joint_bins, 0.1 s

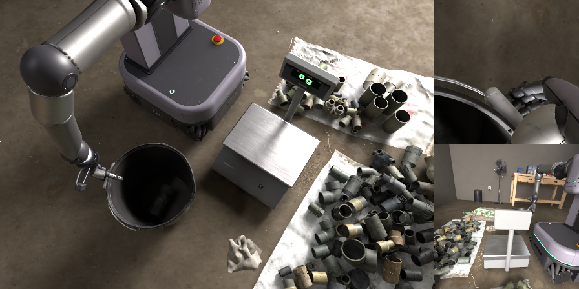R joints 151 71 -70 96 49 -17 27, 112 -517 242, 60 24 -76, -71 -28 -64, 69, tips 12 -2 104, 18 80 105, 3 80 106, -11 81 102. Torso joints 294. Camera 541 -517 1136, -23 30 -93, 82 57 -1

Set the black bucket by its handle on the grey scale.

128 128 128 128 128 128 128 221 128 128 128 128 128 128 128 128 128 128 128 128 128
